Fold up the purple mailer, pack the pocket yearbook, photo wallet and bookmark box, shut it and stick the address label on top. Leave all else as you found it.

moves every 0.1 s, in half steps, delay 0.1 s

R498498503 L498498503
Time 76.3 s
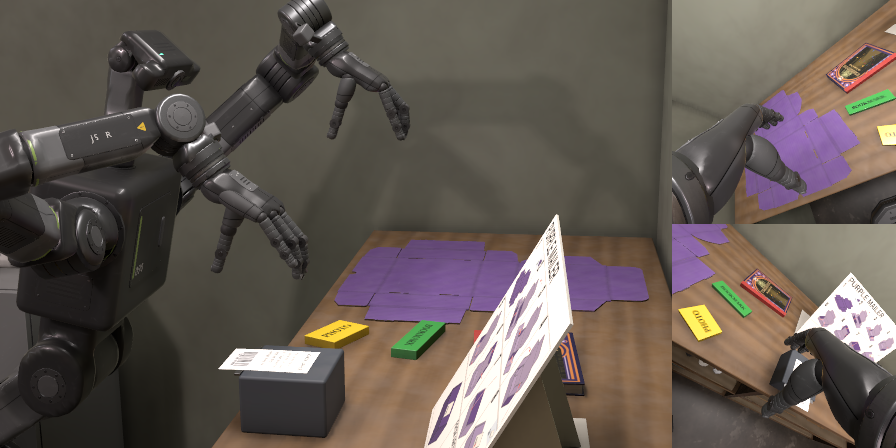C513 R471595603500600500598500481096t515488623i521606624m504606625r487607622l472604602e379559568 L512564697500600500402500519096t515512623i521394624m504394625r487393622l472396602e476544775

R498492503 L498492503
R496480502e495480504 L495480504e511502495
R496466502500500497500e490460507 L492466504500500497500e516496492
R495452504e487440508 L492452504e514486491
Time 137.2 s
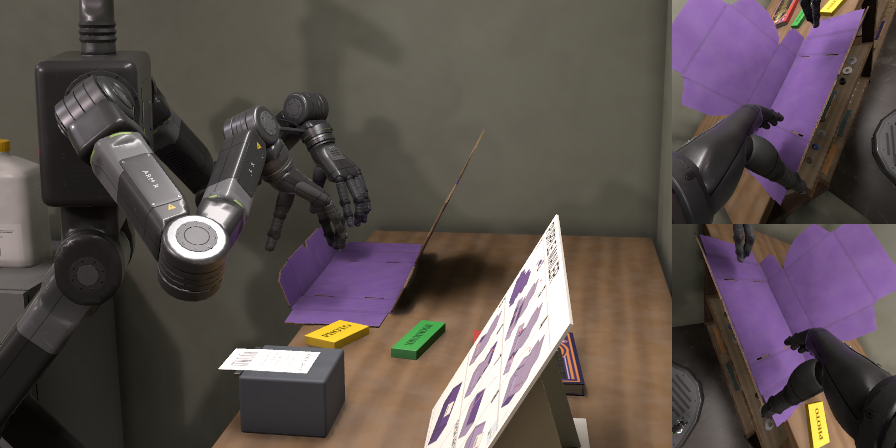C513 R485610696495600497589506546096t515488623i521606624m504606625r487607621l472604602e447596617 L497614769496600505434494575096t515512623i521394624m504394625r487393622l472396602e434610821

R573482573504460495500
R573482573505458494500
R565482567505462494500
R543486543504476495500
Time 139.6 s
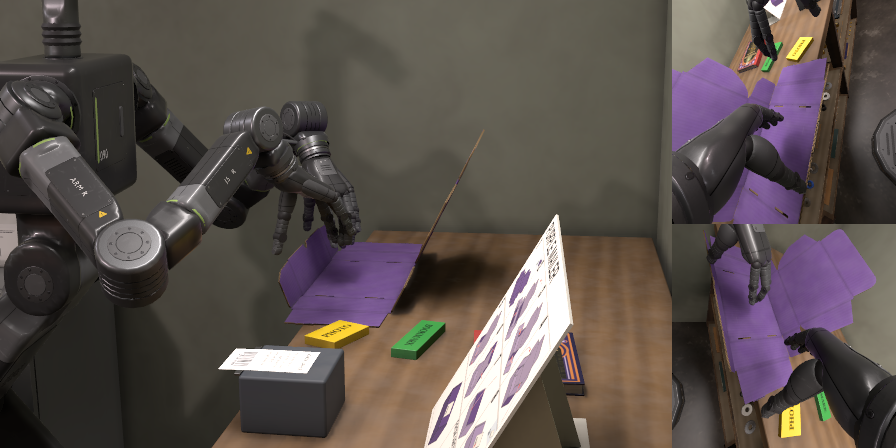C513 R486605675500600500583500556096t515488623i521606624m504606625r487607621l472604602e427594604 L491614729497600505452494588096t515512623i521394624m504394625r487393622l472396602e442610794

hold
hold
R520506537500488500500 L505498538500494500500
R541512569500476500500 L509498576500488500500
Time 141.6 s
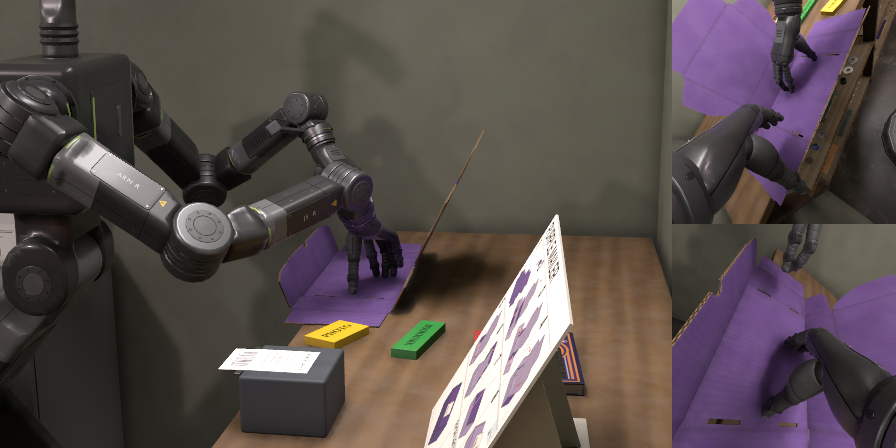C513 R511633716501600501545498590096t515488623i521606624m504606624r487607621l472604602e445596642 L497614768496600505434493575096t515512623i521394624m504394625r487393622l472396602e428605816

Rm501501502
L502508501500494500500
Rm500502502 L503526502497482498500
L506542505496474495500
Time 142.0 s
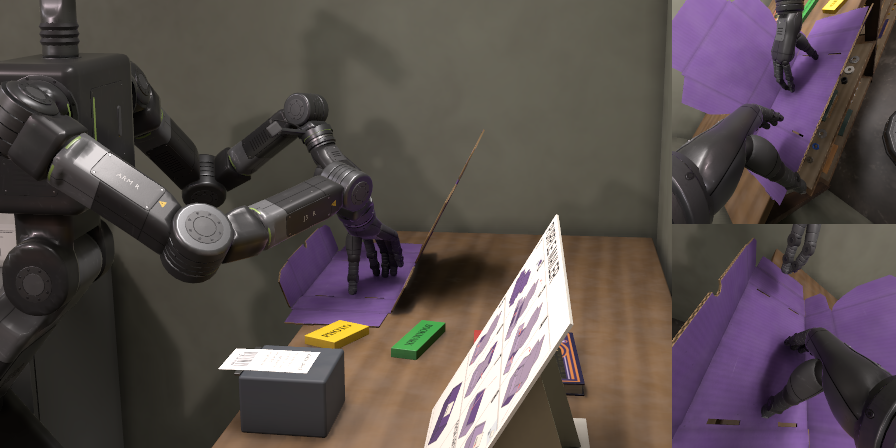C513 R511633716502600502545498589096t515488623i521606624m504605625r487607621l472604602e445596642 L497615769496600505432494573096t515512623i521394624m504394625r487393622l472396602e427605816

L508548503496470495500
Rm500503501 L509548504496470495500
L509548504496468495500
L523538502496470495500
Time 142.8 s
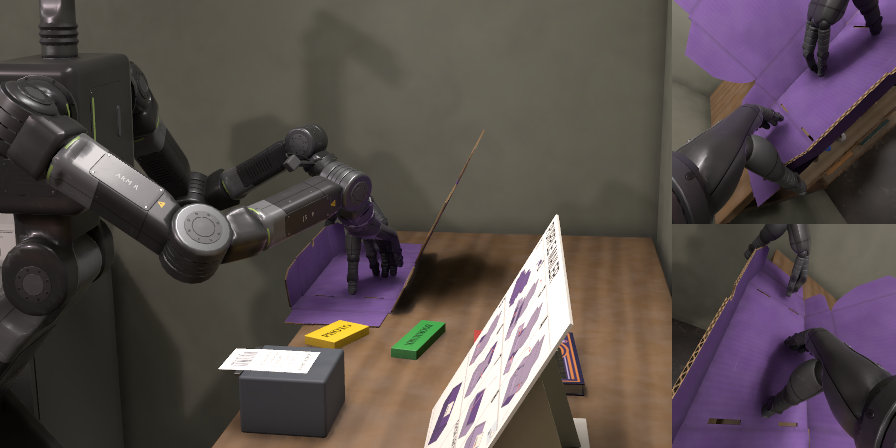C513 R511633716502600502545497589096t515488623i521606624m504606625r487607621l472604602e445597642 L508629769500600500409500542096t514513623i521394624m504394625r487393622l472396602e422614809

L541488453500482500500
Rm500504500 L528482444500482500500t502499500
L515480435501484498500
L502484430501484498500t503498501
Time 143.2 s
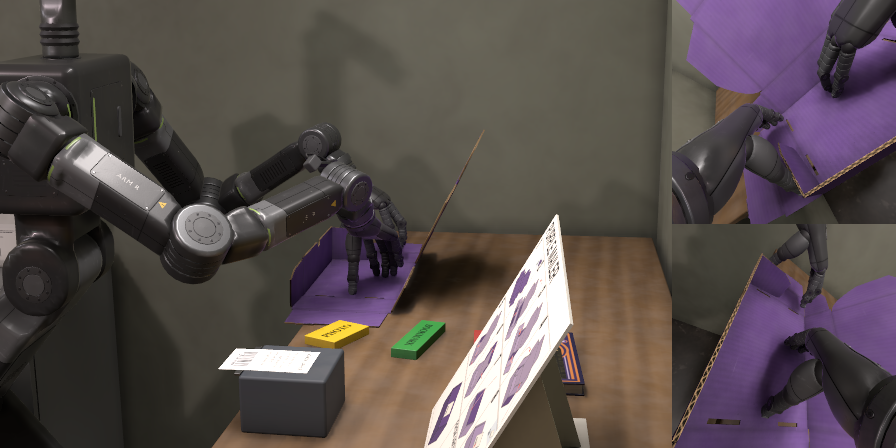C513 R511633716502600502545497589096t515488623i521606624m504606625r487607621l472604602e445597642 L515627760500600500405500530096t514513623i521394624m504394625r487393622l472396602e431615800

L487490429500486500500
L488496466
R497514498m500503500 L506496532500506500500t503500500
L524498586500516500500
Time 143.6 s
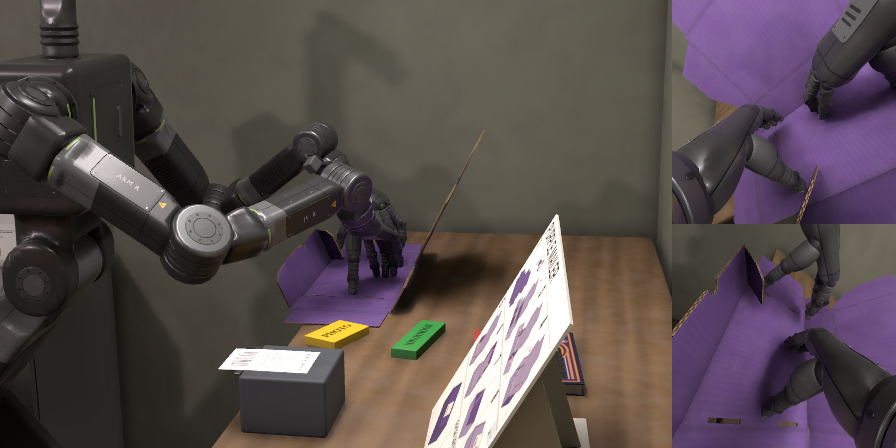C513 R511633716502600502545497589096t515488623i521606624m504607625r487607621l472604602e445597642 L514625750500600500403500523096t516511624i521394624m504394625r487393622l472396602e434617792

L530498608500524500500t501502499
L532498610500526500500t499501500
L538498607500528500500t498501500
L547500599500530500500
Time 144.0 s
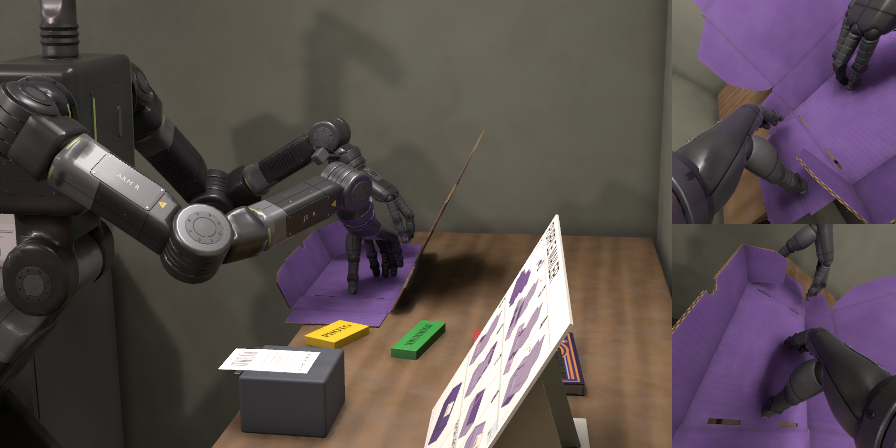C513 R511633716502600502545498589096t515488623i521606624m504607625r487607621l472604602e445597642 L520625771500600500408500539096t516512623i521394624m504394625r487393622l472396602e433612803

Rm500503501 L559502595500532500500
L565506567500526497500
L564506527500516497500
L562508493
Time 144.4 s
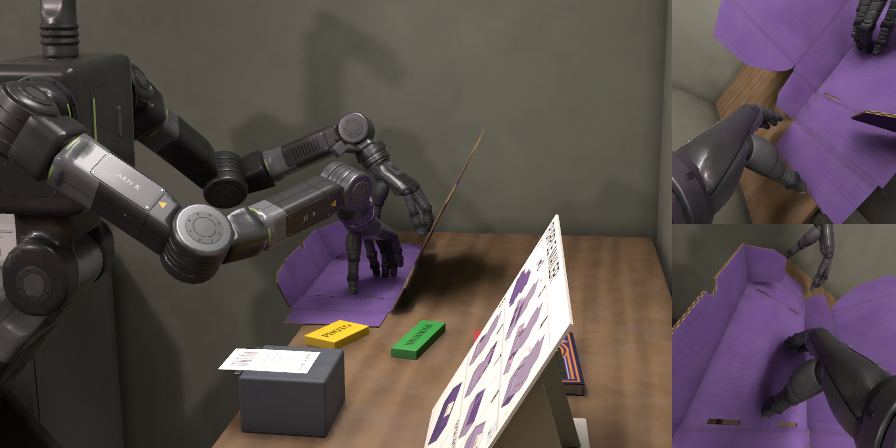C513 R511633716502600502545498589096t515487623i521606624m504606625r487607621l472604602e445597642 L531626787500600499417500556096t515512623i521394624m504394625r487393622l472396602e439603809

L563506482
Rm499503500 L552506473503506500500
L527504463501516498500
L504504454500524500500
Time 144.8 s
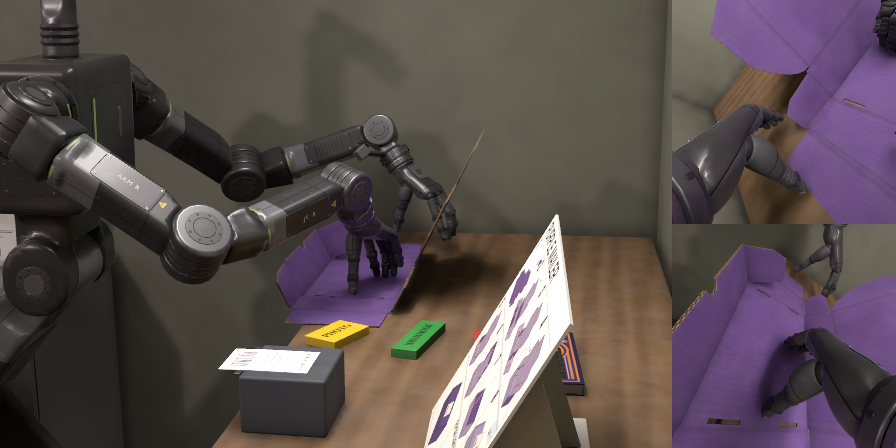C513 R511633716502600502545497589096t515487623i521606624m504606625r487607621l472604602e445597642 L542628783500600500419500559096t515512623i521394624m504394625r487393622l472396602e449598803

L491504451500524500500
L473504463
L447504481
Rt500501500 L431502492500494500500
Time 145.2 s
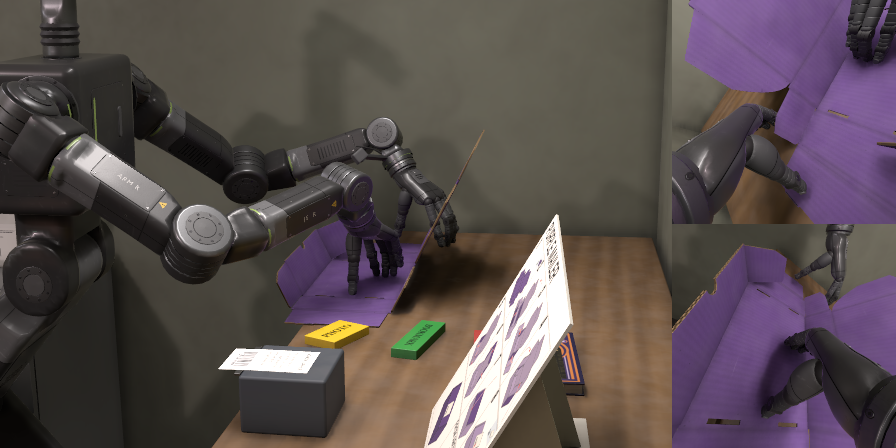C513 R511633716502600502544497590096t515487623i521606624m504606625r487607621l472604602e445597642 L539629775500600500427500569096t515512623i521394624m504394625r487393622l472396602e451599800

R497514498495500504500m499503501 L431500489500488500500e440540521
L439496475500482500500
L446490466500478500500
L450488453500474503500i501501501
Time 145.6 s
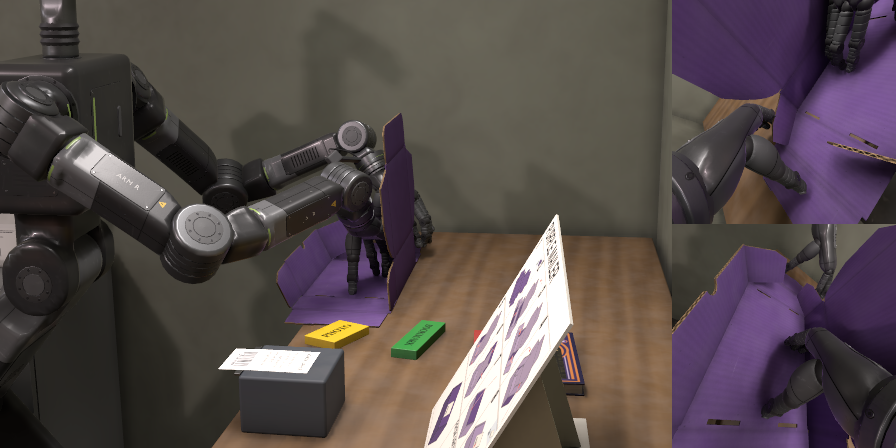C513 R511633717502600502544497590096t515487623i521606624m504606625r487607621l472604602e445597642 L527628773501600500421501562096t515512623i520394624m504394625r487393622l472396602e440606804

L453486446500470503500
Rt500502501 L458484435500468500500i502501500
Rt500503501 L467486429500468500500
Rt500504501 L477492424500470500500i502499500
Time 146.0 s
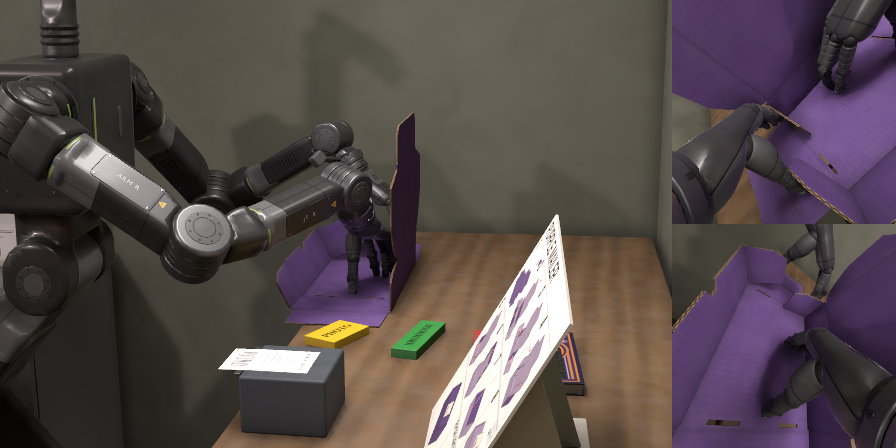C513 R511633717502600502544497590096t515487623i521606624m504607625r487607621l472604602e445597642 L518626762501600500410501543096t515512623i520396625m504394625r487393622l472396602e434612802

L487498423500474500500i503498500
R498514496m500502500 L495498439500482500500i502498500
Rt500503501 L499500467500490500500
Rt500503501 L501498513502498501500i501498499
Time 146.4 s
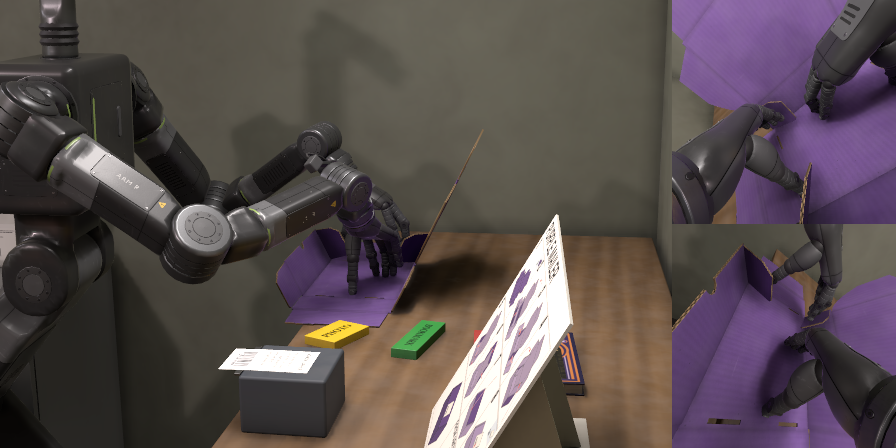C513 R511633716502600502544497590096t515489623i521606624m504608625r487607621l472604602e445597642 L515625749501600500404501528096t514512623i522395625m504394625r487393622l472396602e435616793

Rt500504501m500500501 L501496560502506501500t502500500i500498499
L505492595500512500500
Rm500499501 L510490609500518500500
Rt501503500 L513488608500524500500t500501500i499497499e486472559
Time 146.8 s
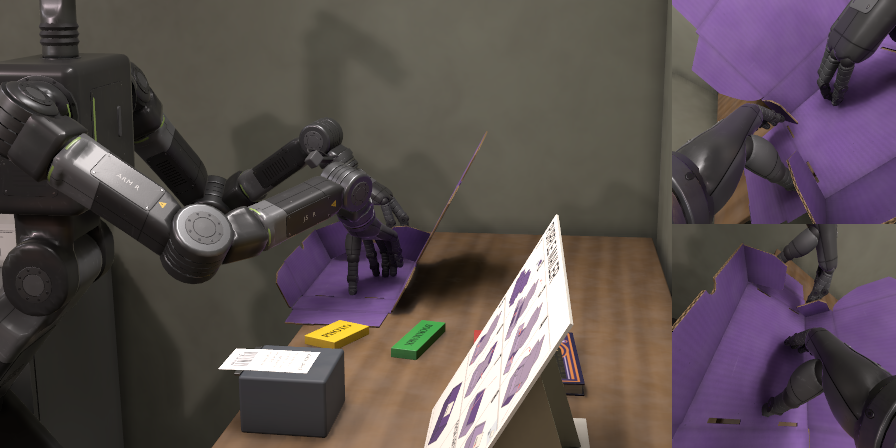C513 R511633716502600502544498590096t515489623i521606624m504608625r487607621l472604602e445597642 L516624761500600500406500533096t516512623i522397625m504394625r487393622l472396602e433614799

Rm500499501 L515488605500526500500
Rm500499501 L513490581500520500500
Rm500499501 L507492545500510500500
Rm500498501
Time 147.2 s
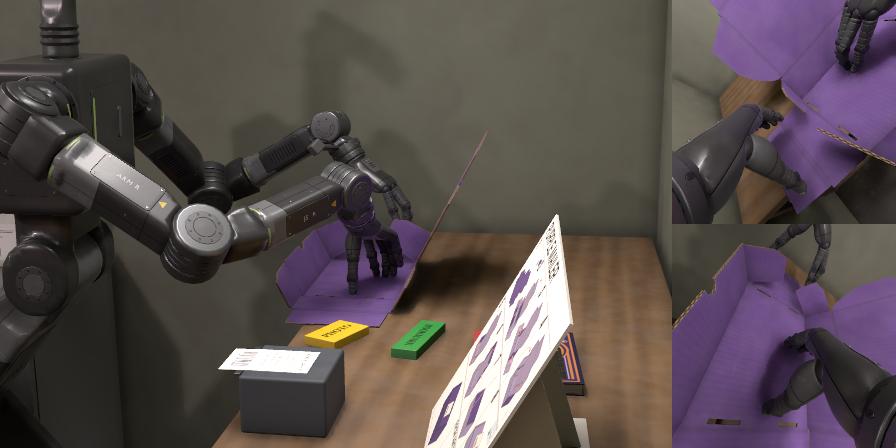C513 R511633716502600502544498590096t515490623i521606624m504608625r487607621l472604602e445597642 L518622780500600500412500547096t515513623i521394624m504394625r487393622l472396602e431608810

L501498498
L501500498500500500500
L501500498
Rm500498502
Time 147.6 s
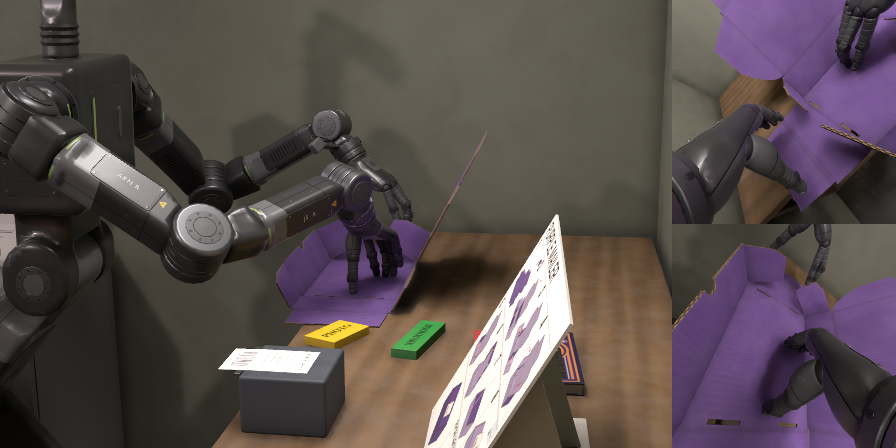C513 R511633717502600502544498590096t516490623i521606624m504607625r487607621l472604602e445597642 L519622781500600500412500547096t515513623i521394624m504394625r487393622l472396602e431608810

L500498497
Rm500498502
hold
Rm501498501 L501498496
hold
L500498497
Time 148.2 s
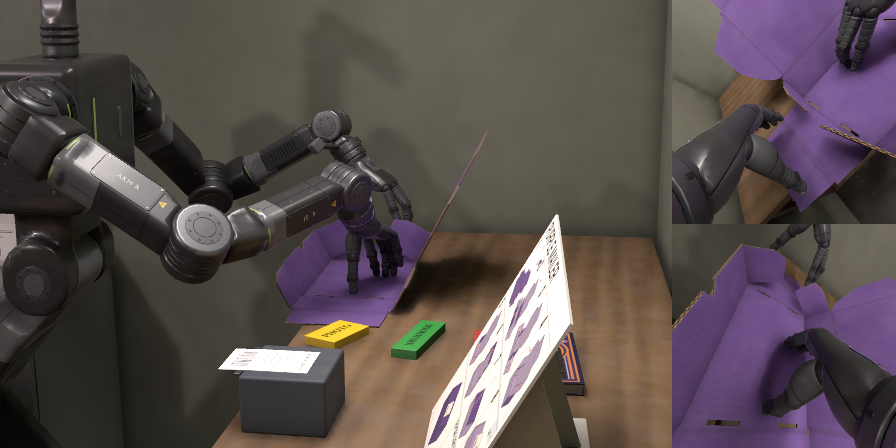C513 R512633717502600502544497590096t516490623i521606624m504607626r487607621l472604602e445597642 L519622780500600500412500547096t515513623i521394624m504394625r487393622l472396602e431608810

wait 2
Rm500497501
hold
Rt500502501
Rm500497501
hold
L488496503498498493500t500493501i500505501m500506500r500506500l500504502
L467494515491496481500t500487501i500511501m500511500r500511500l500508504
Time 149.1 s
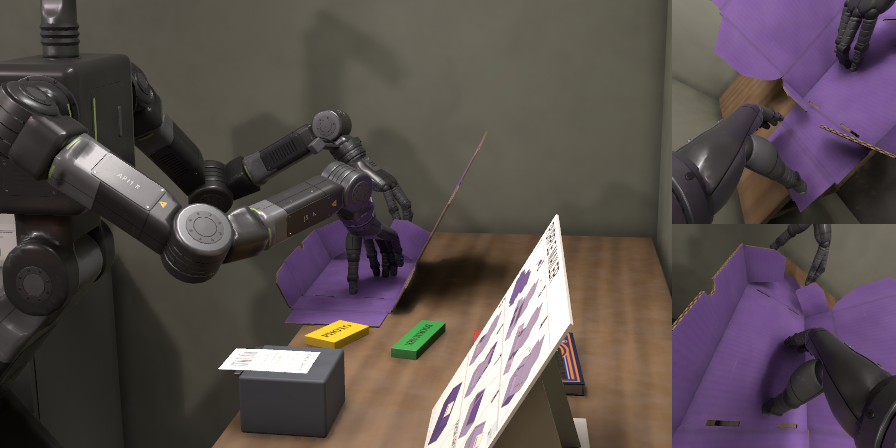C513 R512633717502600502544498590096t516490623i521606624m504607625r487607621l472604602e445597642 L518622780501600500412501547096t515513623i521394624m504394625r487393622l472396602e431608810

Rt499502500 L450492525486494472500t500486501i500512501m500512500r500512500l500508504
L442490529485492467500t500489501i500512500m500512500r500512500
L446494527483490465500i500511500m500512500r500512500l500505503
L452502525483490465500i500505500m500505500r500505500l500509503
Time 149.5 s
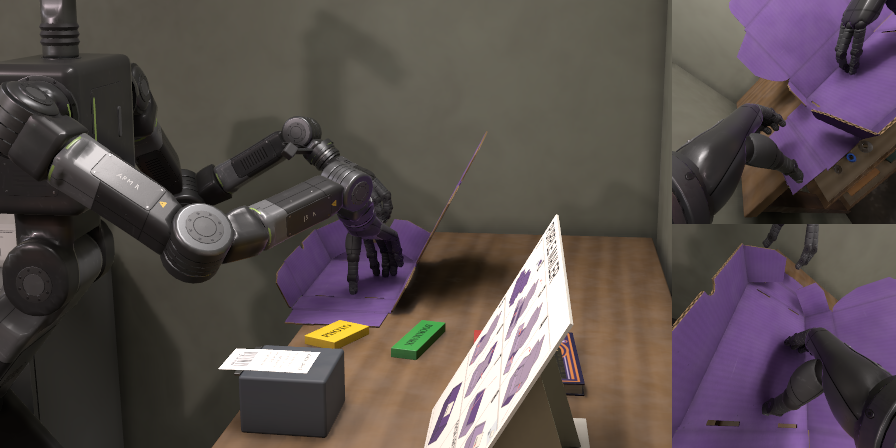C513 R511633717502600502544498590096t515491623i521606624m504607625r487607621l472604602e445597642 L510621785520598491412522542073t515497627i521409625m504408625r488408622l472404606e415613813

L463512520485492467500t500499498i500505500m500505500r500505500
L471520519488492466500t500500499i500501500m500501500l500504501
Rm501496501 L478524516488490466500t500492501i500507500m500505500l500500499
L480526517486490465500t499499500i500501500m500502500l500496499
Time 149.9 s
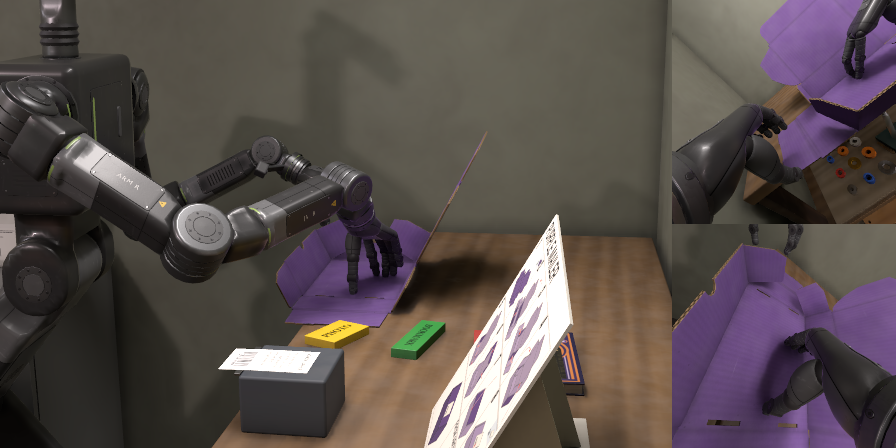C513 R511633717502600502544498590096t515491623i521606624m504607625r487607621l472604602e445597642 L503623789543589483418546534066t516495625i521415625m504414625r488414622l473416611e395620808

L482528514486492465500t500499500m500501500l499497499e432518448
Rt501502500 L485532514489492465500t500488499i500505500m500503500
Rt501502501 L496540509489492465500t500501499i500499500m500499500l500498499
L505550506489494465500t500498500i500501500m500501500l500500499
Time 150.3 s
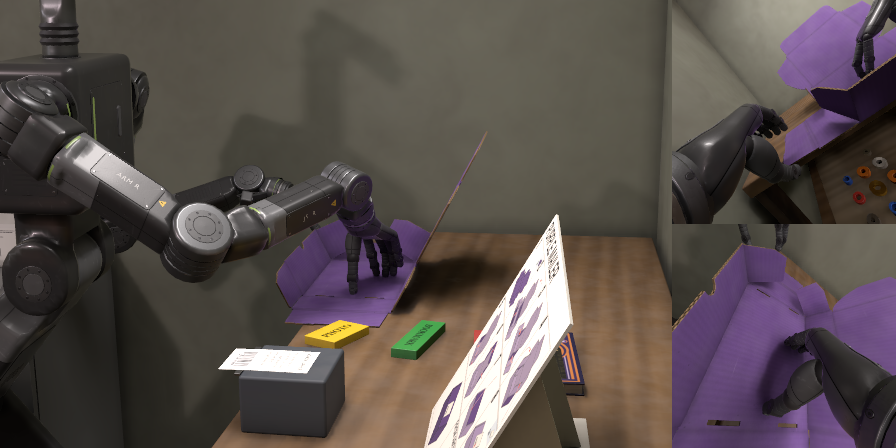C513 R511633717502600502544498590096t515491623i521606624m504607625r487607621l472604602e445596642 L501628792564574479430567524055t515488625i521419626m504417625r488415622l472413610e381623798

Rm501495502 L520548500491496471500t500504500i500496500m500498500
Rt501501500 L534528495495498484500t500501500
L545510489
L548506488
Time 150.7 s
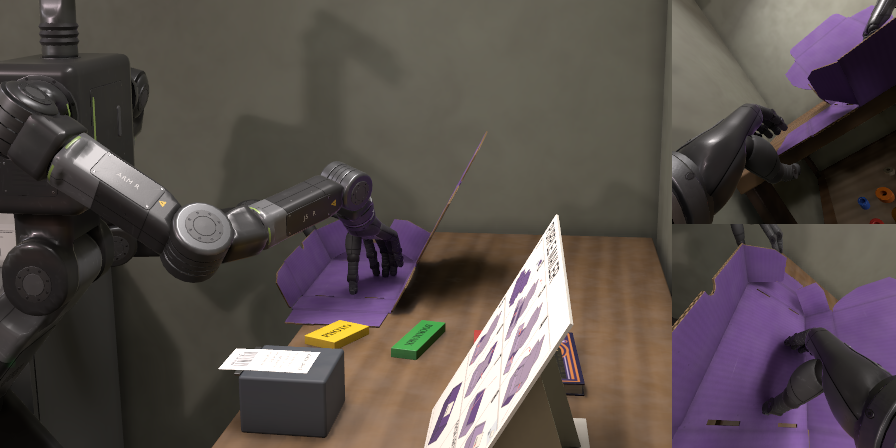C513 R511633717502600502544498590096t515491623i521606624m504607625r487607621l472604602e445596642 L505635792576561477441579518059t515490625i521416626m504416625r488415622l472413609e382628787

L539486491502500501500
Rt501502501m501495502 L523450499
L513418502502500501500
L511408495502502504500
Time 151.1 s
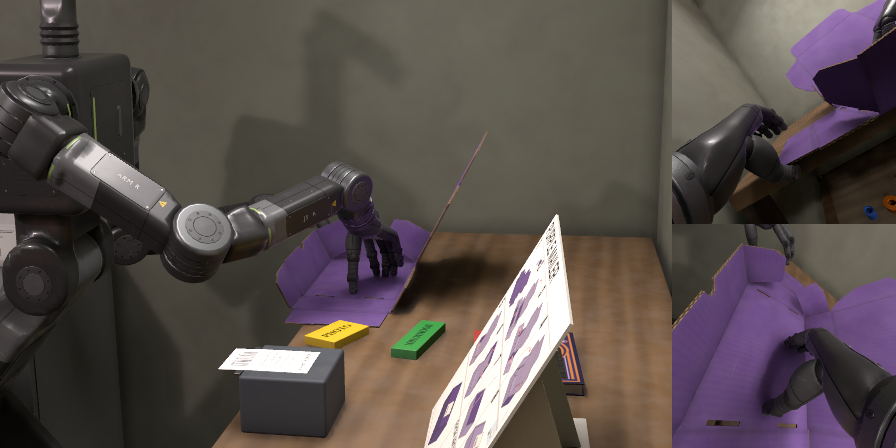C513 R512633717502600502544497590096t515491623i521606624m504607625r487607621l472604602e445596642 L512630791575562477441579518060t515491624i521416626m504416625r488415622l472413609e388628789

Rt501501500 L511410481501502506500
L510414465501504506500
Rm502495501 L507420453501506506500
Rt500501500 L504426441502508507500t500497500
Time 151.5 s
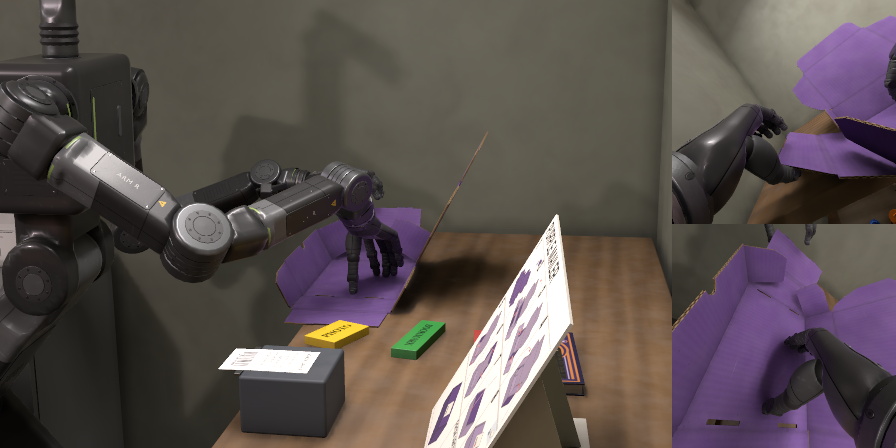C513 R512633717502600502545497589096t516491623i521606624m504607626r487607621l472604602e445596642 L513613787573564476439576520062t515493624i521416626m504416625r488415622l472413609e391624800

L498436432502508507500
L494448424502506507500t500497500
L490458419502506507500t500497500e534516460
Rt500502501m502494501 L488468415502506507500e533518455
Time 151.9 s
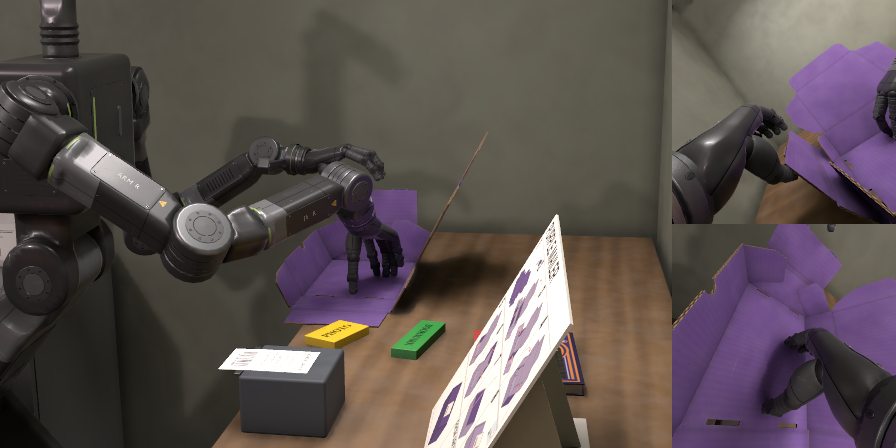C513 R512633717502600502545498589096t516491623i521606624m504607625r487607621l472604602e445596642 L513602774568568474436573524060t515491624i521416626m504416625r488415622l472413609e398625798

L486478413502508507500e527516456
L484486409502508507500
L487490426
Rt499501500 L492494460t502498501
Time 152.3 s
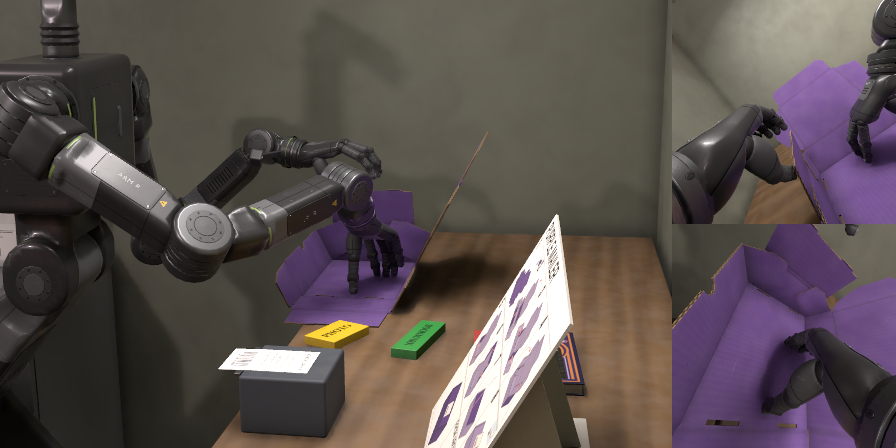C513 R512633717502600501545498589096t516491623i521606624m504607625r487607621l472604602e445596642 L510598757564572472435570529059t513490624i521416626m504416625r488415622l472413609e403628789

Rm501494502 Lt503499501
hold
Lt504499500
hold
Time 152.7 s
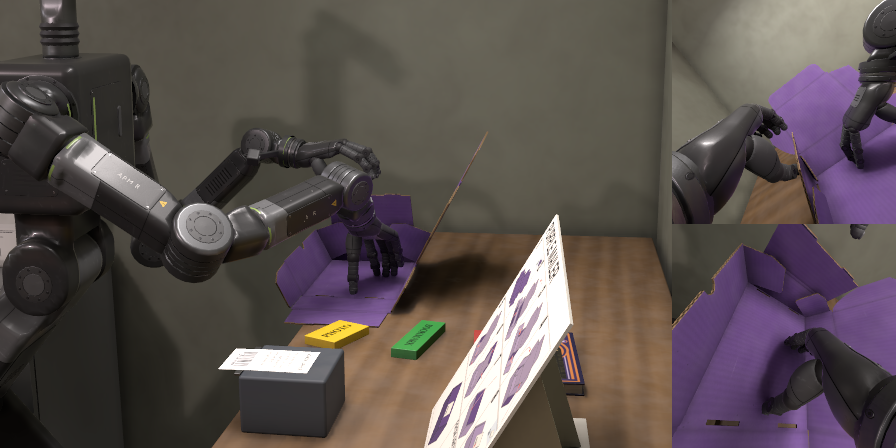C513 R512633717502600502545498589096t516491623i521606624m504607625r487607621l472604602e445596642 L509597755564572472435570529059t514490625i521416626m504416625r488415622l472413609e404629786

Lt504500500
hold
hold
Rt499501500m502493502 L492470514507504515500t503505500i500495500m500496500r500496500l501498501
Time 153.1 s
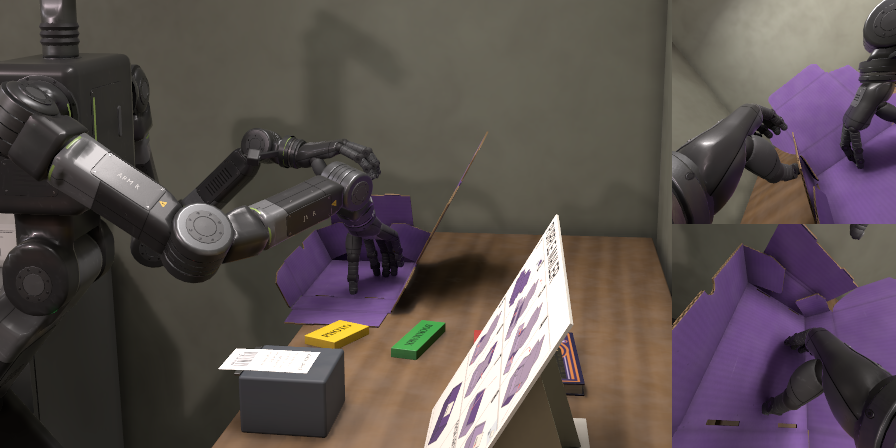C513 R512633717502600502545498589096t516491623i521606624m504607625r487607621l472604602e445596642 L509598755564572472435570529059t515490625i521416626m504416625r488415622l472413609e404629786

L484446528512508528500t503513500i500490500m500490500r500490500l500494499
L475458517517508535500t503521499i500485500m500485500r500485500l500490497
L468498489517506537500t502524496i500487500m500483500r500483500l500488495
L465524470520504537500t502521494i500491500m500487500l499488494
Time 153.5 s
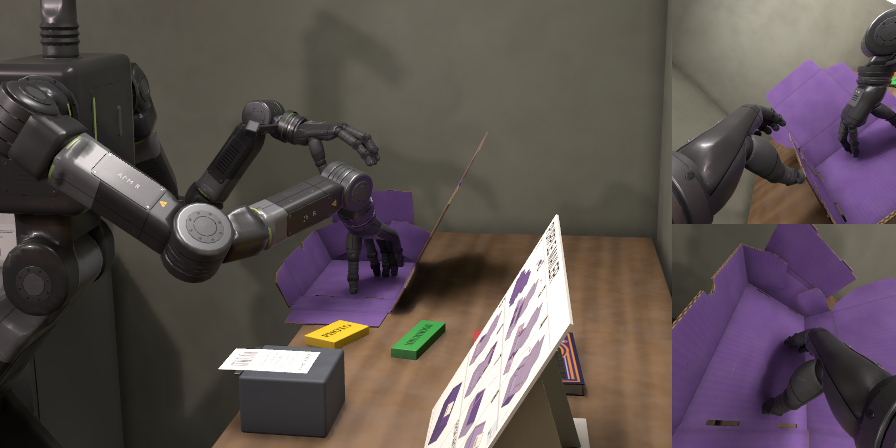C513 R512633717502600502545498589096t516491623i521606624m504606625r487607621l472604602e445596642 L505592758549584476425555537087t517505625i521403626m504404626r488403622l472406607e415623795

L466528465520504537500t499510497i500494499r500493500
Rm501493502 L467530464520506537500t497499501i500496499
L466530465520506537500t497493503
L466530465519504536500
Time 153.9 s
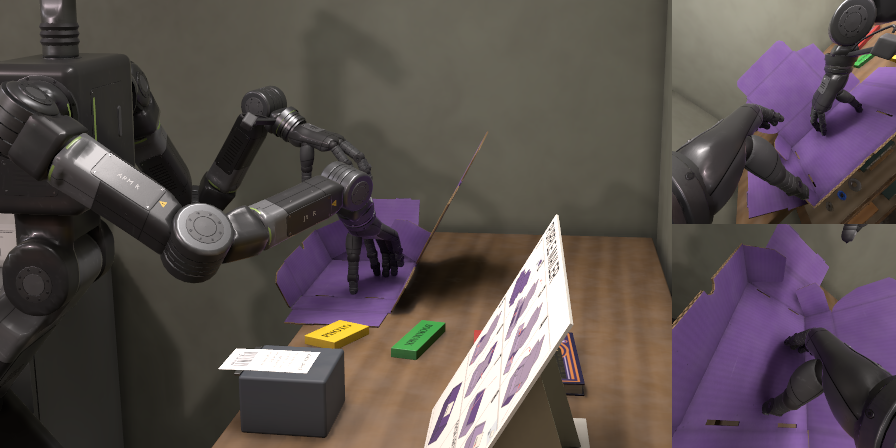C513 R512633717502600502545498589096t515491623i521606624m504607625r487607621l472604602e445596642 L497598752526596487416529546096t516517621i521395624m504394626r487393622l472396602e424619798

L469532465519504536500e546478499
L474544468516502532500e534474518
L482560474516498529500e519474531
L491586481512494524500e493492520
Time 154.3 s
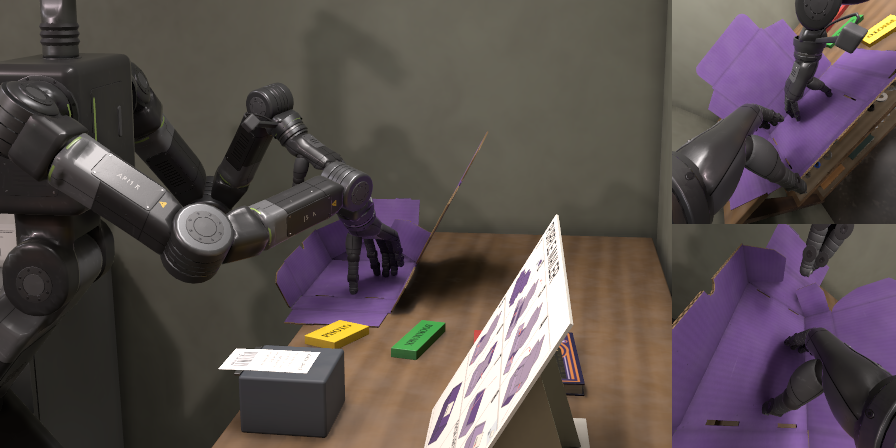C513 R512633717502600502545497589096t515491623i521606624m504606625r487607621l472604602e445597642 L491606746503600499413504549096t515512623i521396625m504394626r487393622l471396602e432615799

L503600485509490521500
L517598487507490518500
R495508494 L525580489506492512500
R496470495 L520558493504496505500
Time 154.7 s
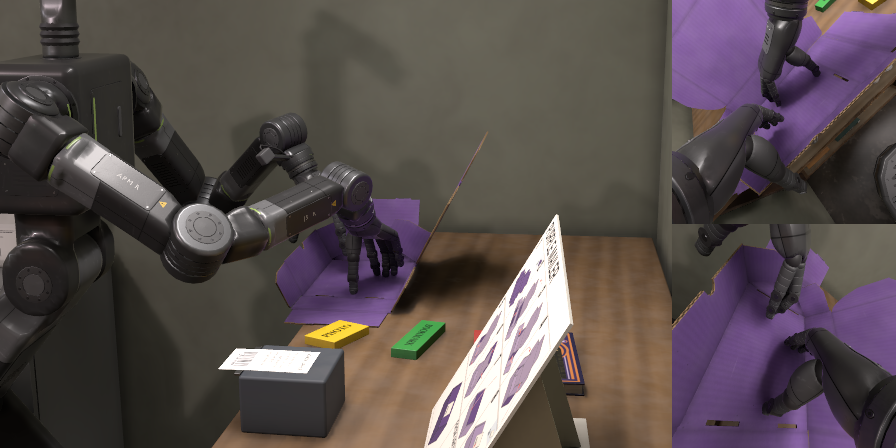C513 R512633717502600502545497589096t515491623i521606624m504606626r487607621l472604602e445597642 L492625744489599505411488543096t515512623i521396625m504394626r487393622l471396602e430615801

R497428498 L509542494
R496392499t500498500m500499500 L500522497
R489396495499504502500t500497500m499505498
R478428476498518503500t500497500m499506498
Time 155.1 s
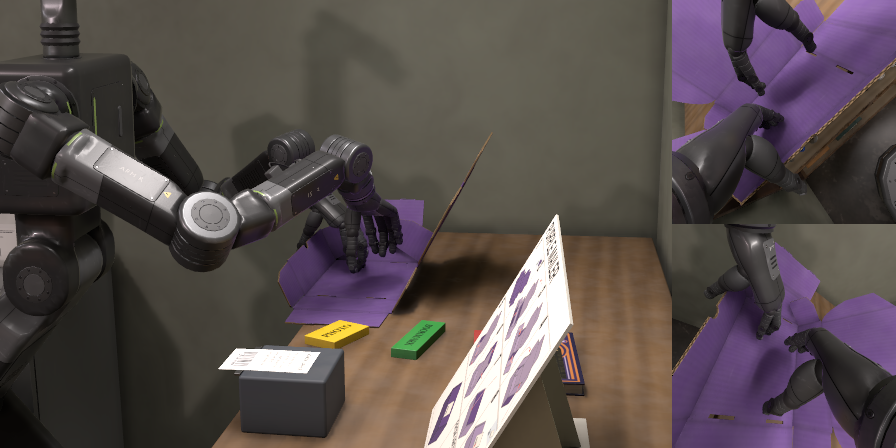C513 R511619717500600500545500590096t515491623i521606624m505601627r487607621l472604602e448592642 L494631743489599505410488542096t515514623i521396625m504394625r487393622l471396602e429616799

R466464458498530503500t500498500 Lt500498501
R458486449498538503500
R456488448498540503500
R455488450496540505500 Lm500499501
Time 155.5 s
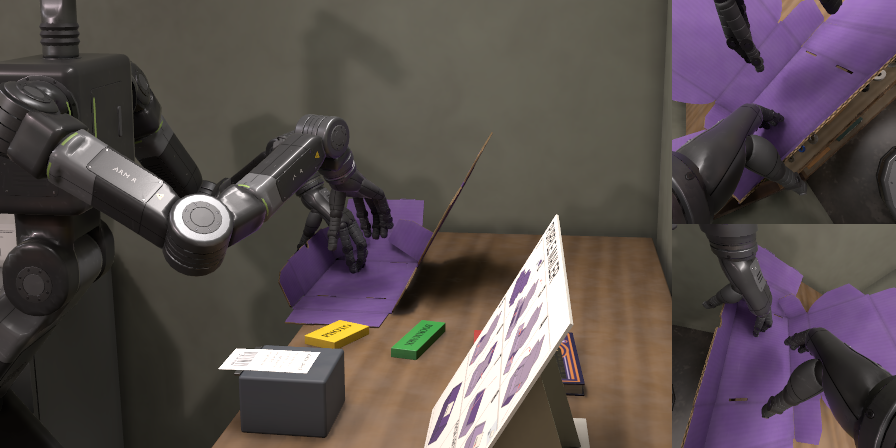C513 R504612709499600499562502578096t515488623i521606624m504606625r487607621l472604602e447591634 L494631743490599505410488542096t515513623i521396625m504394625r487393622l471396602e428617799

R455488450496538505500 Lt500497501m500499501
R456488448496538505500
R456488448498538503500e479504460
R456488448498540503500 Lm500498500
